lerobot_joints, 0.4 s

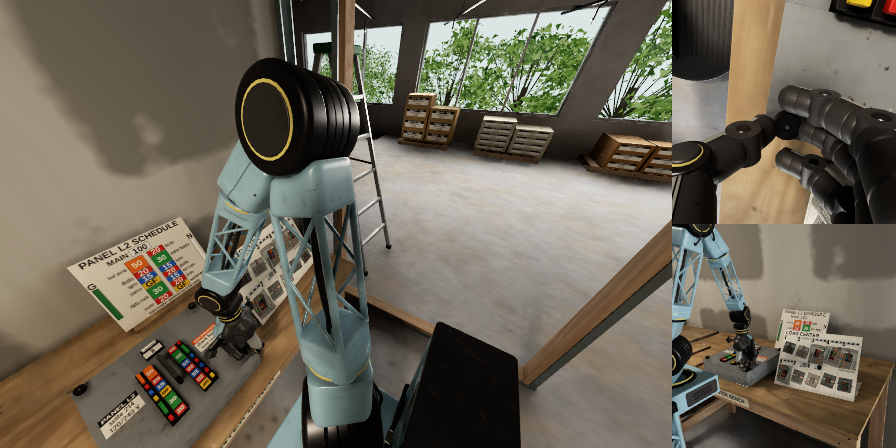R joints 51 15 50 145 -26 28 12, 421 -30 115, -1 -1 -100, 99 16 -1, 18, tips 0 -18 175, 30 4 173, 0 23 178, -30 4 173. Torso joints 525. Base. Camera -14 128 835, 44 -70 -56, -84 -54 0
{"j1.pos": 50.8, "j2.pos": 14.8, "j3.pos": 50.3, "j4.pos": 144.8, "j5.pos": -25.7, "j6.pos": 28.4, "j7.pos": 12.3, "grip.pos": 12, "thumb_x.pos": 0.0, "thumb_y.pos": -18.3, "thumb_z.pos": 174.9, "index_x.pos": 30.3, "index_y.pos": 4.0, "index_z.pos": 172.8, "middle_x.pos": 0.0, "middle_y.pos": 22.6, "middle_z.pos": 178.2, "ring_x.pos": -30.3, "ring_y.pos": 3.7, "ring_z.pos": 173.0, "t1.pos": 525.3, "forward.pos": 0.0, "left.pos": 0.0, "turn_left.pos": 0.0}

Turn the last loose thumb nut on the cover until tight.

{"j1.pos": 40.4, "j2.pos": 12.7, "j3.pos": 38.8, "j4.pos": 144.4, "j5.pos": -17.3, "j6.pos": 26.9, "j7.pos": 50.3, "grip.pos": 2, "thumb_x.pos": 0.0, "thumb_y.pos": 5.6, "thumb_z.pos": 163.5, "index_x.pos": 30.3, "index_y.pos": 3.8, "index_z.pos": 172.7, "middle_x.pos": 0.0, "middle_y.pos": 6.1, "middle_z.pos": 172.4, "ring_x.pos": -30.3, "ring_y.pos": 3.2, "ring_z.pos": 172.7, "t1.pos": 525.8, "forward.pos": 0.0, "left.pos": 0.0, "turn_left.pos": 0.0}
